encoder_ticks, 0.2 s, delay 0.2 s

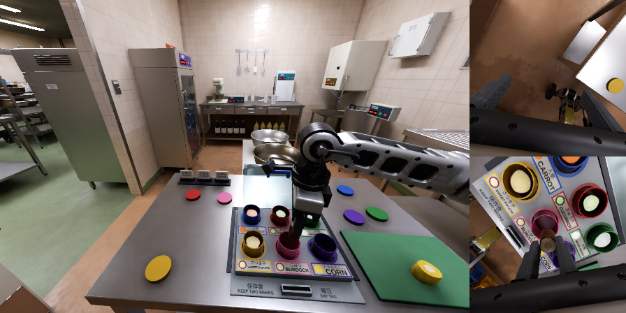R joints 90 48 -80 117 -86 99 1, 384 -172 120, 1 0 -100, 93 -37 1, 25. L joints 111 94 -79 118 -81 112 41, 308 428 218, 14 4 -99, 26 -96 -1, 110. Torso joints 378. Base. Camera 132 -6 431, 89 -6 -45, -7 -100 0
3068,2596,1137,3380,1068,3170,2058,25,3306,3116,1149,3395,1121,3326,2510,110,378,0,0,2048

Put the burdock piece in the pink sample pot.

3069,2579,1133,3375,1067,3164,2071,23,3307,3115,1151,3394,1122,3327,2510,110,377,0,0,2048
